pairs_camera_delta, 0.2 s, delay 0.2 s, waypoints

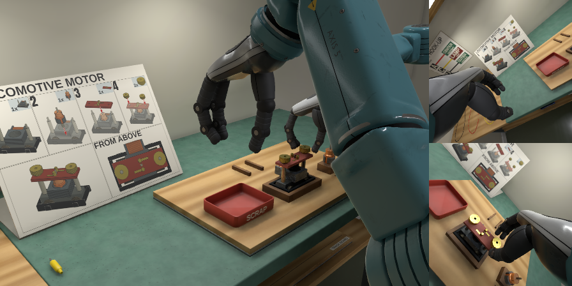R 209 4 979, -1 94 35, -81 -22 55, 33, tips 15 22 124, 24 71 125, 7 71 125. L 29 -9 550, -1 93 36, 79 23 -57, 42, tips 15 -19 125, 23 -75 126, 6 -76 126. Base. Camera 472, 1 -93 -36

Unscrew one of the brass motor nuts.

R: rotation rx=-0.4 ry=+49.2 rz=+18.8 thumb thumb_x=+0 thumb_y=-1 thumb_z=+0 index index_x=+0 index_y=-1 index_z=+0 middle middle_x=+0 middle_y=+0 middle_z=+0 | L: position x=+0 y=+0 z=+0 rotation rx=+0.1 ry=+0.0 rz=+0.0 grip=+1 thumb thumb_x=+0 thumb_y=+0 thumb_z=+0 index index_x=+0 index_y=+0 index_z=+0 middle middle_x=+0 middle_y=+0 middle_z=+0 | base forward=+0 left=+0 turn_left=+0.0
